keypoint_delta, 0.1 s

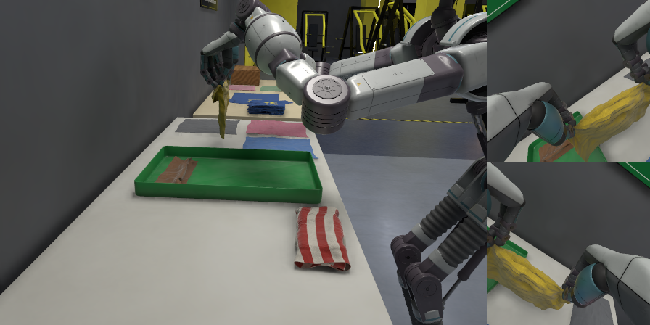R -68 189 1617, -1 100 0, -100 -1 5, 0, tips 21 47 154, 29 61 154, 6 61 152. L -86 189 1414, 0 100 1, 99 0 -12, 0, tips 21 -47 153, 31 -64 155, 6 -61 154. Base. Camera 465, 1 32 95, 100 -2 0

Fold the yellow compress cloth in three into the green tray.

R501499461501501501501501501t502520493i500488495m500498499 L502499461500500501500500501t502482494i498515494m501504498 B500500500
